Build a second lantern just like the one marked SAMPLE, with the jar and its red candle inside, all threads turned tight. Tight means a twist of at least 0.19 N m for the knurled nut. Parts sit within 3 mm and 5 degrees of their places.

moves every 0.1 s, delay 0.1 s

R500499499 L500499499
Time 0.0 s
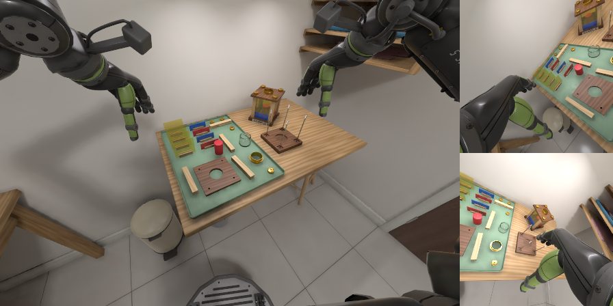C544 R558546343500600500490500599096t515488623i521606624m504606625r487607622l472604602e618537285 L452550328500600500510500400096t515512623i521394624m504394625r487393622l472396602e389529271 E494544

R500497499 L500497499
R500491499e500492500 L500491499e500492500
R499483498e500483500 L499483498e500484500
R499476498e499478501 L499477498e500479500
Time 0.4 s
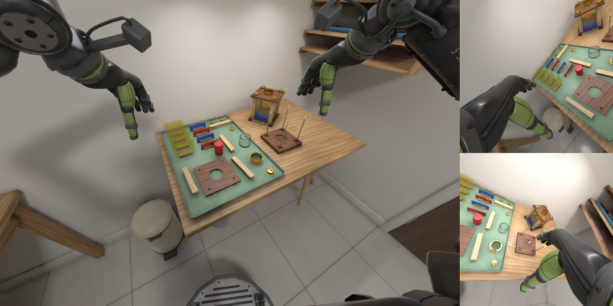C544 R558545343500600500490500599096t515488623i521606624m504606625r487607622l472604602e617538285 L452549328500600500510500400096t515512623i521394624m504394625r487393622l472396602e390530271 E494544

R500473499e498477501 L500474499e501477501
R500474499e499478501 L500474499e501477501
R500477499e500479501 L500477499e500478500
R499478499e500478500 L500478499e500478500
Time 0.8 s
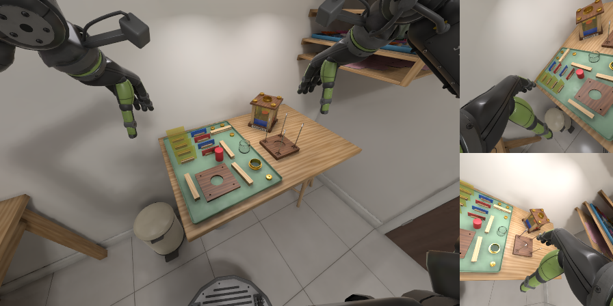C544 R558544343500600500490500599096t515488623i521606624m504606625r487607622l472604602e617537286 L452548327500600500510500400096t515512623i521394624m504394625r487393622l472396602e390529271 E494544

R499477498e500478500 L500477499e500479500
R500478498e500479500 L499478498e500480500
R500479499e500481500 L499480498e500481500
R500483499e501483500 L500484499e499483500
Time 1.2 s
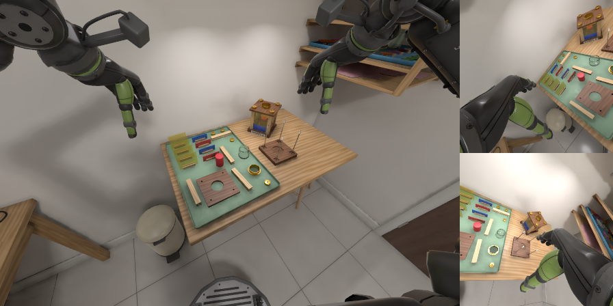C544 R558544343500600500490500599096t515488623i521606624m504606625r487607622l472604602e617537285 L452548327500600500510500400096t515512623i521394624m504394625r487393622l472396602e390529271 E494544

R500491498e502488499 L500491499e499488500
hold
R500499499
hold
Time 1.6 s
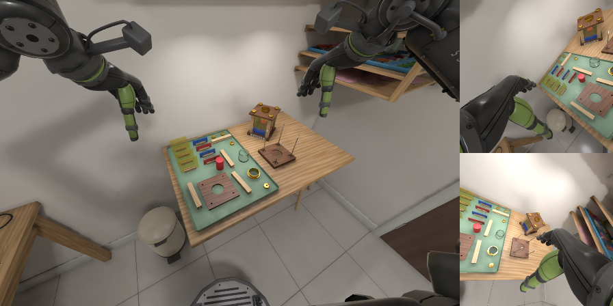C544 R558546342500600500490500599096t515488623i521606624m504606625r487607622l472604602e618537285 L452550327500600500510500400096t515512623i521394624m504394625r487393622l472396602e389529271 E494544

hold
hold
R499499499 L500498499
R499500500500500501500
R500502501499500502500
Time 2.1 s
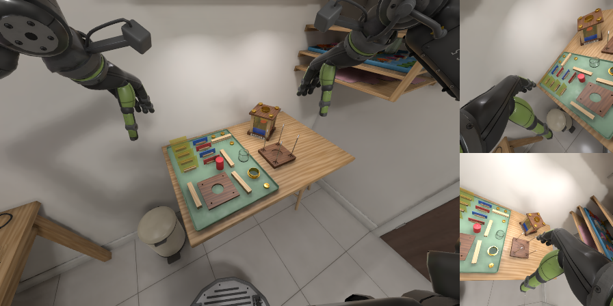C544 R558546343499600500490500599096t515488623i521606624m504606625r487607622l472604602e618537285 L452550327500600500510500400096t515512623i521394624m504394625r487393622l472396602e389529271 E494544

R500504502499500503500
R500506503499500505500e501512503
R501508504498501506500e501513503
R502510506497501507500e502513501
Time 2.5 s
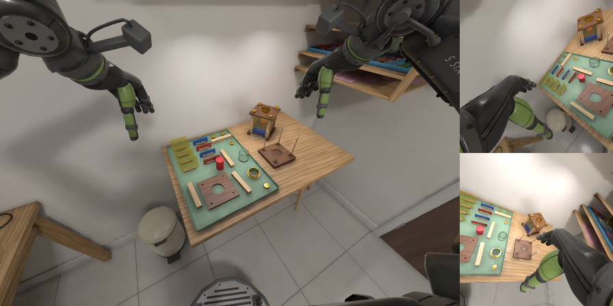C544 R558548344493600498490501599096t515488623i521606624m504606625r487607622l472604602e618540285 L452550327500600500510500400096t515512623i521394624m504394625r487393622l472396602e389529271 E494544

R502511507497501509500e503516500
R503513508497502510500e503518500
R505515509497503510500e504522499
R507517510497504511500e503522499
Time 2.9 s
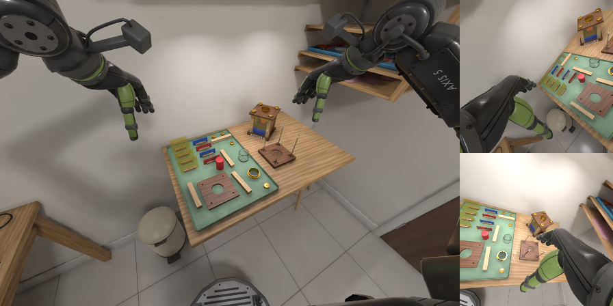C544 R559554348480598493492505600096t515488623i521606624m504606625r487607622l472604602e620546285 L452550327500600500510500400096t515512623i521394624m504394625r487393622l472396602e389529271 E494544

R509518511497504512500e505522496
R512520510497505512500e506523493 Le500502501
R515521510497507512500e506523491
R518522510496508512500e505523491
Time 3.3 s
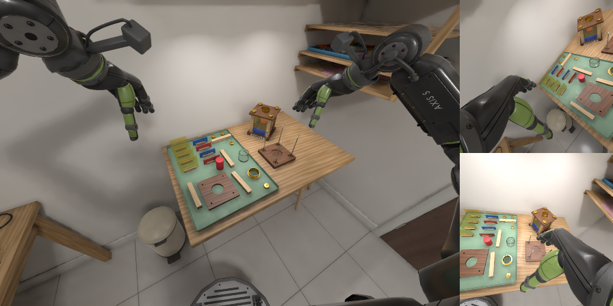C544 R562562353462592491498509600096t515488623i521606624m504606625r487607622l472604602e622556283 L452550327500600500510500400096t515512623i521394624m504394625r487393622l472396602e389529271 E494544

R520523510496508512500e506522488
R523524509497509512500e506521487
R527524508498510511500e507520484
R529525507498511510500e507517483
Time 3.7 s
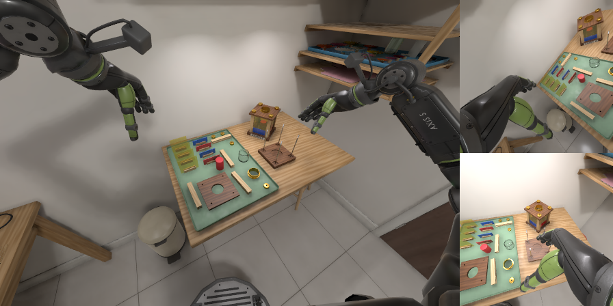C544 R571572358444583492508515599096t515488623i521606624m504606625r487607622l472604602e625566277 L452550327500600500510500400096t515512623i521394624m504394625r487393622l472396602e389529271 E494544

R532525505497512509500e506517482
R534524503498512508500e506514482
R535524502498512506500e506512481
R536523500498513505500e506509481
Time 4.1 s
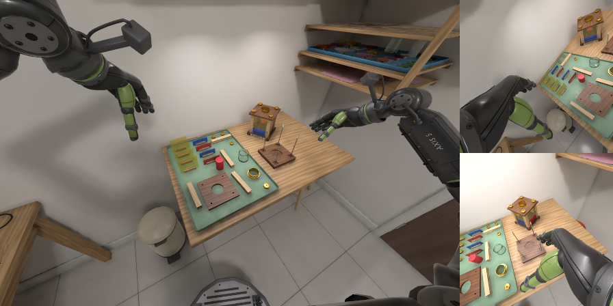C544 R586584361433574500523521595096t515488623i521606624m504606625r487607622l472604602e628573269 L452550327500600500510500400096t515512623i521394624m504394625r487393622l472396602e389529271 E494544

R537521498499513505500e506507481
R537519497500512504500e506505482
R537517496500511502500e505503483
R535515494499511501500e504502485
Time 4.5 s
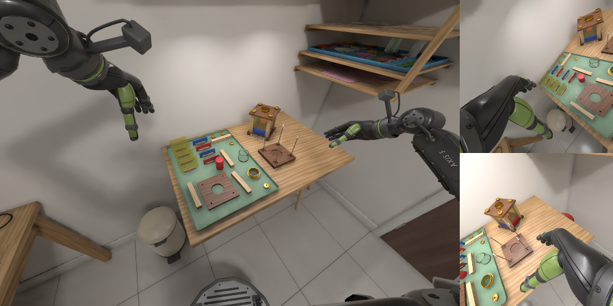C544 R602593361429569512539524589096t515488623i521606624m504606625r487607622l472604602e630576260 L452550327500600500510500400096t515512623i521394624m504394625r487393622l472396602e389529271 E494544

R533513494499511501500e504500486
R531512494500510501500e504499487
R529509493501508500500e504498488
R527507493500507499500e503497489
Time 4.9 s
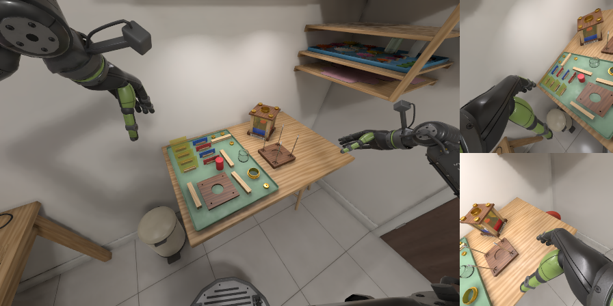C544 R617599360430568523552526582096t515488623i521606624m504606625r487607622l472604602e632576254 L452550328500600500510500400096t515512623i521394624m504394625r487393622l472396602e389529271 E494544

R524505493500507499500
R520503494500506499500
R517503495500505499500
R514502496501504499500
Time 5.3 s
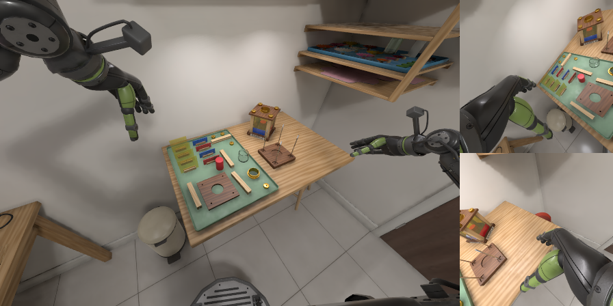C544 R627602358433568530559525576096t515488623i521606624m504606625r487607622l472604602e633575250 L452550328500600500510500400096t515512623i521394624m504394625r487393622l472396602e389529271 E494544

R510501496500503499500
R506500496500502499500e502496497
R503499498
R501499498
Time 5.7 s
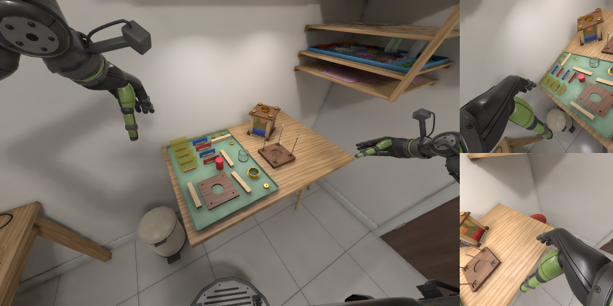C544 R632603357435569533563524574096t515488623i521606624m504606625r487607622l472604602e634574248 L452550328500600500510500400096t515512623i521394624m504394625r487393622l472396602e389529271 E494544

hold
hold
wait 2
R498498498
R497497498
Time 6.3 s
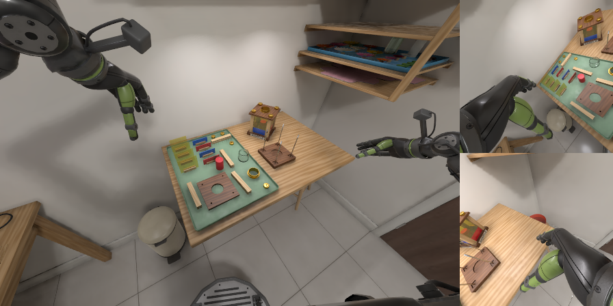C544 R632603357435569533563524574096t515488623i521606624m504606625r487607622l472604602e634574248 L452550328500600500510500400096t515512623i521394624m504394625r487393622l472396602e389529271 E494544

R498497498
hold
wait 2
R499501498500501500500
R501509497500502501500
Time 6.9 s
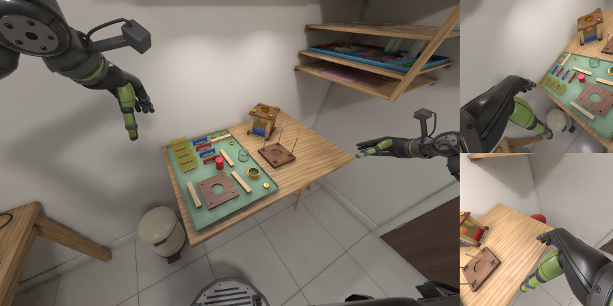C544 R632602357435569533563524574096t515488623i521606624m504606625r487607622l472604602e634573247 L452550328500600500510500400096t515512623i521394624m504394625r487393622l472396602e389529271 E494544

R503524495499503504500
R505541492497505506500
R505557488496508507500
R505571482495510509500
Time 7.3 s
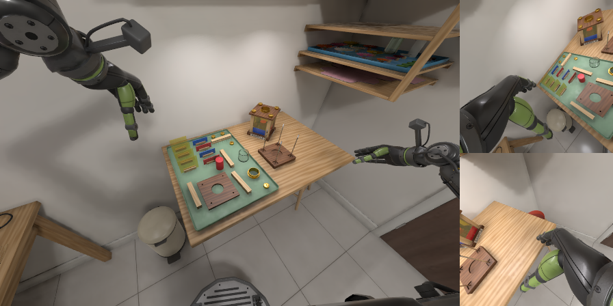C544 R633613355433566534565529570096t515488623i521606624m504606625r487607622l472604602e633579246 L452550328500600500510500400096t515512623i521394624m504394625r487393622l472396602e389529271 E494544

R504586472494512510500
R501599460492514510500
R496607447490515509500
R489610433489516508500
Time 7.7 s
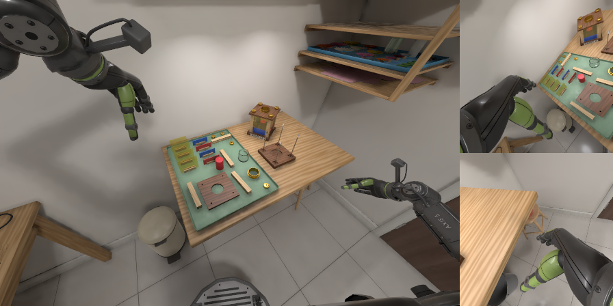C544 R635650344430560540570545555096t515488623i521606624m504606625r487607622l472604602e627594240 L452550328500600500510500400096t515512623i521394624m504394625r487393622l472396602e389529271 E494544

R481614417487517507500
R474610404485517506500
R465601393484517505500
R458588386484515504500
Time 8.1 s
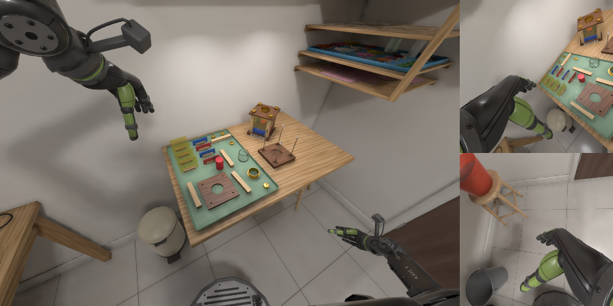C544 R627700311434560546574562526096t515488623i521606624m504606625r487607622l472604602e613611226 L452550328500600500510500400096t515512623i521394624m504394625r487393622l472396602e389529271 E494544

R453574383484513502500e458520462
R449560385483512501500e458514464
R447546391484511501500
R450532402486508501500
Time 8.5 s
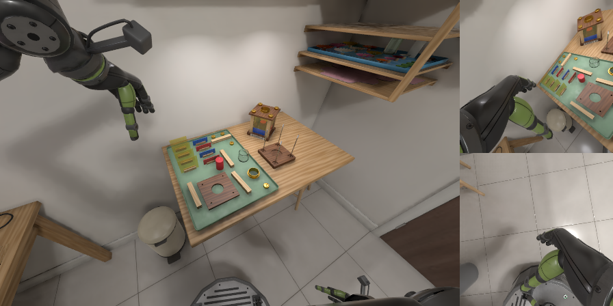C544 R607735261441568544573568494096t515488623i521606624m504606625r487607622l472604602e595620210 L452550328500600500510500400096t515512623i521394624m504394625r487393622l472396602e389529272 E494544

R455522414487506501500
R462514430489505500500
R471508450492504500500
R481503469495502500500
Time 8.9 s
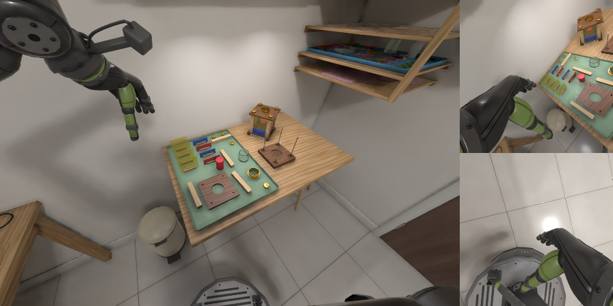C544 R588746224444574537570566473096t515488623i521606624m504606625r487607622l472604602e583621200 L452550328500600500510500400096t515512623i521394624m504394625r487393622l472396602e390529272 E494544

R492501486
hold
hold
hold
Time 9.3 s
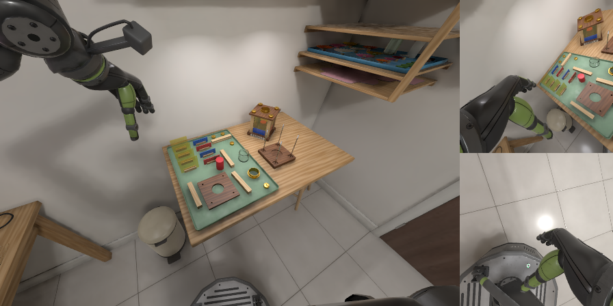C544 R583747215445576534570565469096t515488623i521606624m504606625r487607622l472604602e580621197 L452550328500600500510500400096t515512623i521394624m504394625r487393622l472396602e390529272 E494544

hold
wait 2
R501500501
R502500502
hold
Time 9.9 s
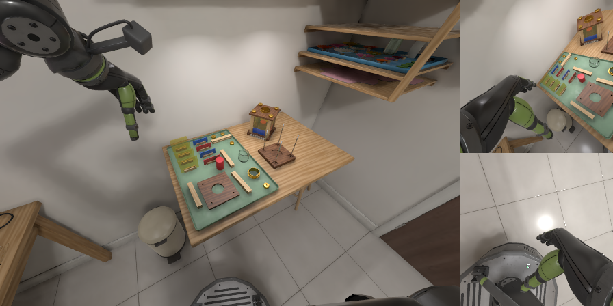C544 R583747215445576534570565469096t515488623i521606624m504606625r487607622l472604602e580621198 L452550328500600500510500400096t515512623i521394624m504394625r487393622l472396602e390529272 E494544

R500500500
hold
hold
Li499500500m500504500
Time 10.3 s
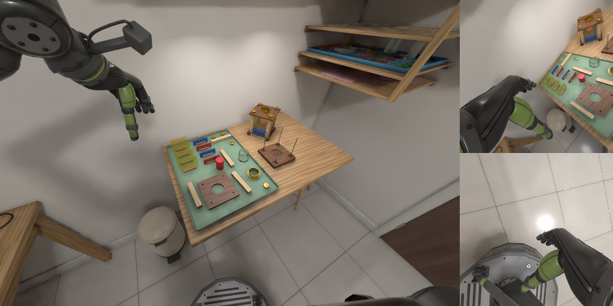C544 R583747216445576534570565469096t515488623i521606624m504606625r487607622l472604602e580621198 L452550328500600500510500400096t515512623i521394624m504394625r487393622l472396602e390529272 E494544

Li498500500m500524497r500516501l500505502
Li496500500m501551480r500543492l502529507
Li495500500m502555456r502562465l506558491
Lm502534456r503548448l507559463
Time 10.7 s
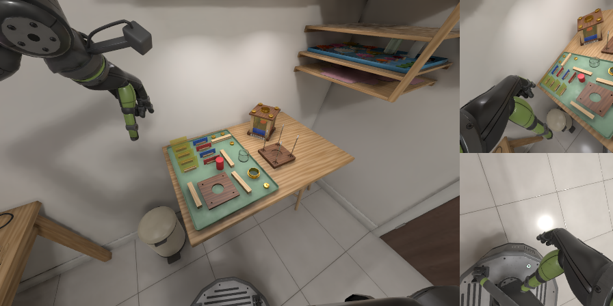C544 R583747216445576534570565469096t515488623i521606624m504606625r487607622l472604602e580621198 L452550328500600500510500400083t515512623i518395624m505433615r487425619l473414608e390529272 E494544

Lm501512473l505533455
Lr501504480l501507467
Lm500501495l500500489
Lr500500495l500500495
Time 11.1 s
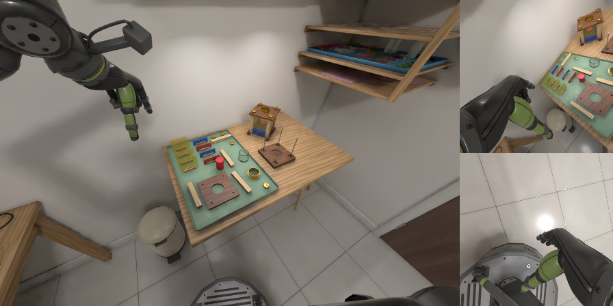C544 R583747216445576534570565469096t515488623i521606624m504606625r487607622l472604602e580621198 L452550328500600500510500400071t515512623i515396624m506456578r490460570l479461563e390529272 E494544

B501497502
B503491505
B506484509
B509477513
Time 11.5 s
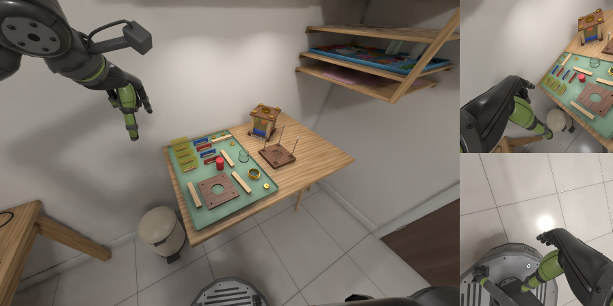C544 R584747216445576534570564469096t515488623i521606624m504606625r487607622l472604602e580621198 L452550328501600501510500400071t515512623i515396624m506456574r490460566l478461560e390529273 E494544

B512470518
B514464522
R501500501 B516458525
B518453527
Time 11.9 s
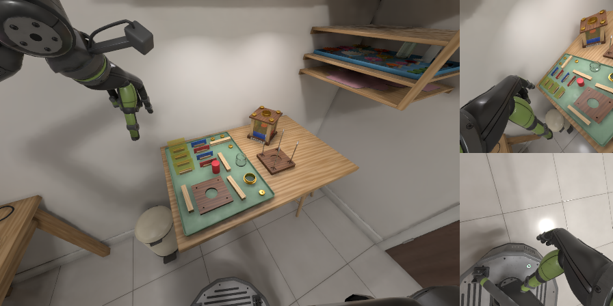C544 R584747216445576534570565469096t515488623i521606624m504606625r487607622l472604602e578621197 L452550328500600500510500400071t515512623i515396624m506456574r490460566l478461560e389529273 E494544

B521448530
B523443534
B524441536
B525438537
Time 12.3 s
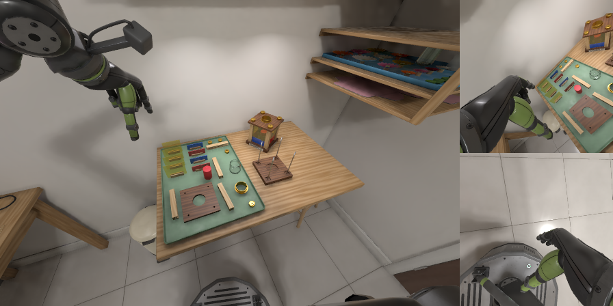C544 R583747216445576534570565469096t515488623i521606624m504606625r487607622l472604602e577621196 L452550328500600500510500400071t515512623i515396624m506456574r490460566l478461560e388529273 E494544

B526436538
B526434539
B526435539
B526435538
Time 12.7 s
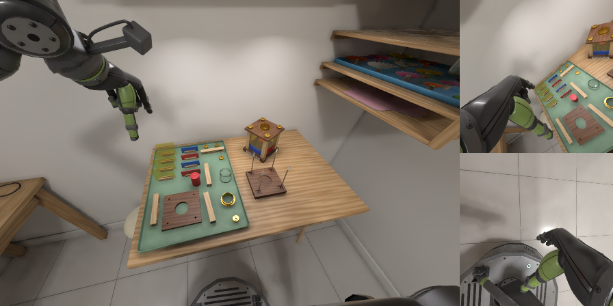C544 R583747216445576534570565469096t515488623i521606624m504606625r487607622l472604602e576621196 L452550328500600500510500400071t515512623i515396624m506456574r490460566l478461560e387529272 E494544

B526435538
B525438537
B524441536
B523445533
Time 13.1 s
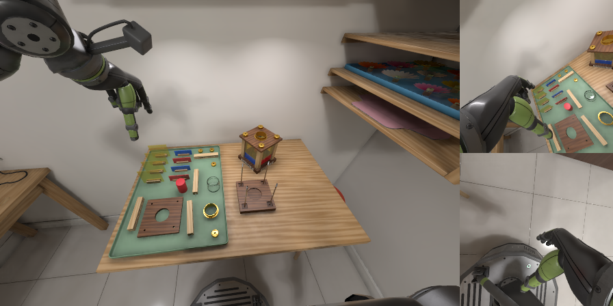C544 R583748216445576534570565469096t515488623i521606624m504606625r487607622l472604602e576621196 L452550328500600500510500400071t515512623i515396624m506456574r490460566l478461560e386529272 E494544

B521447531
B519453528
B516458525
B514464521
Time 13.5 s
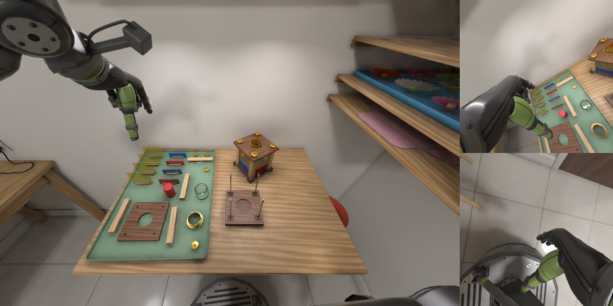C544 R582748215444576534570565469096t515488623i521606624m504606625r487607622l472604602e576621196 L452550328500600500510500400071t515512623i515396624m506456574r490460566l478461560e387529272 E494544

B511471517
B508478513
B506484510
B504491505
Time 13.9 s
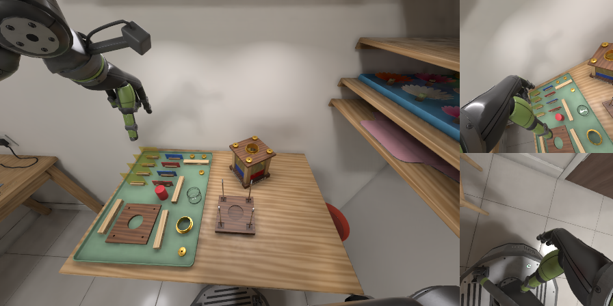C544 R582748215445576534570565469096t515488623i521606624m504606625r487607622l472604602e578621197 L451550328500600500510500400071t515512623i515396624m506456574r490460566l478461560e388529272 E494544

hold
hold
hold
hold
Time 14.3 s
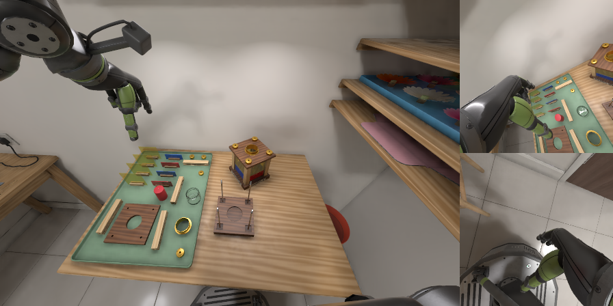C544 R583747216445576534570565469096t515488623i521606624m504606625r487607622l472604602e580621198 L452550328500600500510500400071t515512623i515396624m506456574r490460566l478461560e390529272 E494544

hold
hold
E507501
E529505
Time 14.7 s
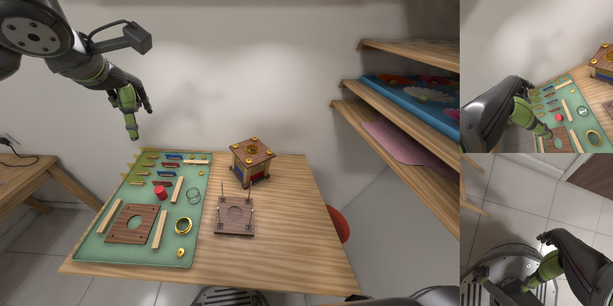C544 R583747215445576534570565469096t515488623i521606624m504606625r487607622l472604602e580621198 L452550328500600500510500400071t515512623i515396624m506456574r490460566l478461560e389529272 E494544

E559510
E582515
E585515
E567512
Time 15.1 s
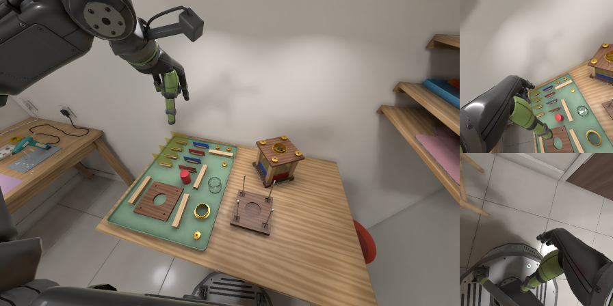C546 R578746197455576547560565453096t515488623i521606624m504606625r487607622l472604602e571620181 L479549338500600500485500401071t515512623i515396624m506456574r490460566l478461560e404528299 E508546

hold
hold
hold
hold
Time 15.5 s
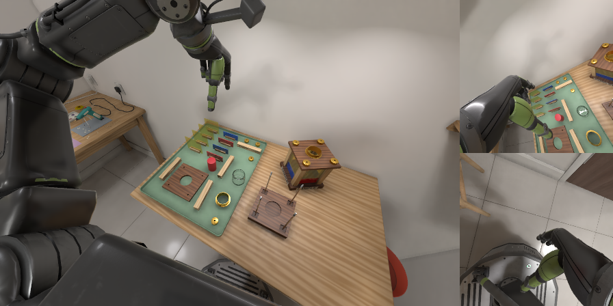C548 R571746185464576554551565443096t515488623i521606624m504606625r487607622l472604602e561619170 L499548341500600500467500405071t515512623i515396624m506456574r490460566l478461560e419527317 E519548

hold
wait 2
L498507497500504500500t500489501i500512501
L495515493500510500500t500488501
L491522490500514500500t500486501i500513500
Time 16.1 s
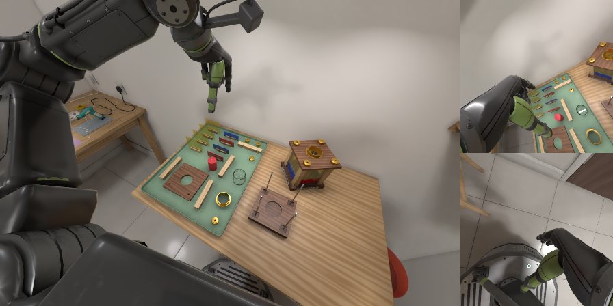C548 R571746184464576554550565443096t515488623i521606624m504606625r487607622l472604602e561619170 L499550340500600500463500407062t515506624i515403626m506456574r490460566l478461560e418528317 E519548

L489527488500517500500t500488500i500510500
L489529487500519500500t500487500i500512500
L490530487499520500500t500487500i500512500
L490530486499520500500t500488500i500511500
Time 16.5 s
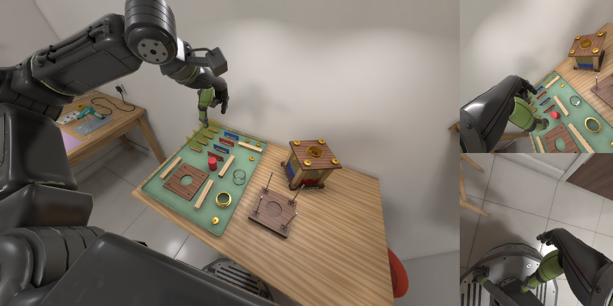C548 R571746184464576554551565443096t515488623i521606624m504606625r487607622l472604602e561619170 L494562335500600500440500420039t515490624i515418626m506456574r490460566l478461560e409537313 E519548

L490530486500519499500t500490500
L490531486500519499500t500492500i500505500
L491531487499518500500t500499499i500505499
L491532487499519500500t501485496i502520495m500500498r500499498l501499498
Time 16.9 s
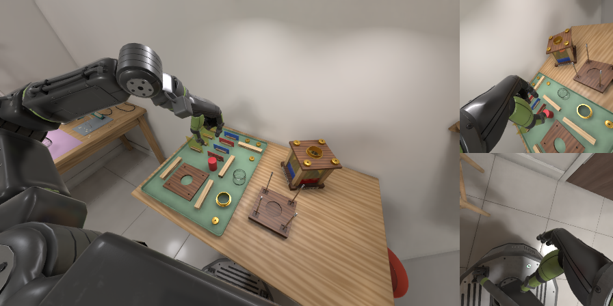C548 R571746184464576554551565443096t515488623i521606624m504606625r487607622l472604602e561619170 L490576329500600500419501441022t515479624i515427626m506456574r490460566l478461560e398546306 E519548

L491532487500519500500t500496499i500506499m500501500r500499500l501500500
L491532487500519500500t501482496i502515496m500500498r500499498l500500498
L491531486500519500500t499506502i498490502m500500501r500500501l500500501
L491532486500519500500m500500501
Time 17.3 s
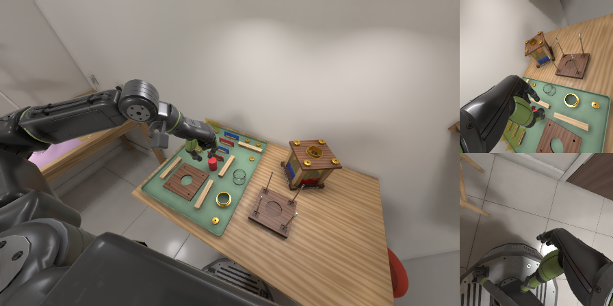C548 R571746184464576554551565443096t515488623i521606624m504606625r487607622l472604602e561619170 L485590323500600500406500466003t516467622i517442622m506456573r490459565l479461558e391552298 E519548

L491533486500519500500
L492533486500519500500
L492533487500519500500
L492534487500519500500
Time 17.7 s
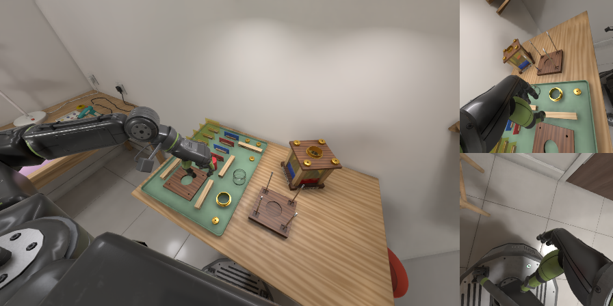C548 R572746184464576554551565443096t515488623i521606624m504606625r487607622l472604602e561619170 L481605316500600500400500495018t515477624i515430625m506457574r490460566l479461560e387555293 E519548

L492535486500520500500
L492535485500520500500e501504502
L493533487500518500500
L495526490500515500500
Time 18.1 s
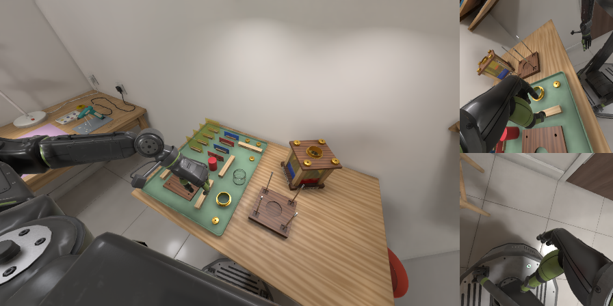C548 R571745184464576554551565443096t515488623i521606624m504606625r487607622l472604602e561619170 L477620310500600500403500524019t515477624i515430625m506457574r490460566l479461560e387558292 E519548

L496520491499512500500
L498511495500507500500
hold
hold
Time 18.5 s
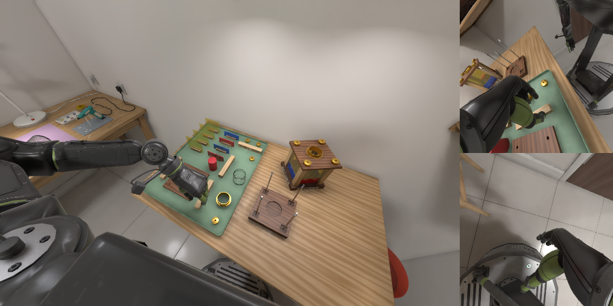C548 R571745184464576554551565443096t515488623i521606624m504606625r487607622l472604602e561619170 L476628307500600500407500538019t515477624i515430625m506457574r490460566l479461560e388560293 E519548

hold
hold
hold
L501499502
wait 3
L499503502
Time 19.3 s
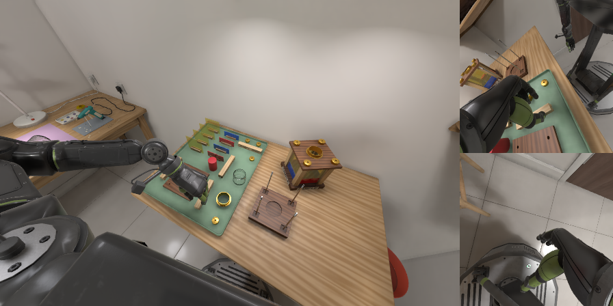C548 R571745184464576554551565443096t515488623i521606624m504606625r487607622l472604602e561619170 L476628307500600500407500538019t515477624i515430625m506457574r490460566l479461560e388560293 E519548

L497507504
L498511503
L500513501
L500514501
